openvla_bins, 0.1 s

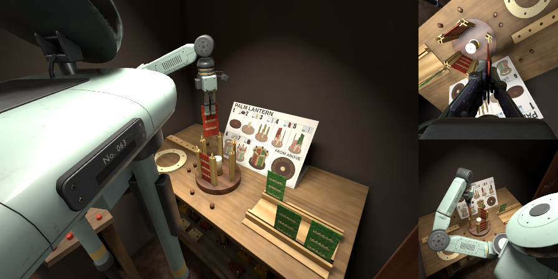R 2 -122 800, 7 85 51, -29 -47 83, 3. Base. Camera 631, -7 -85 -52

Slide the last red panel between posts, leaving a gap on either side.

128 128 128 129 127 128 0 128 128 128
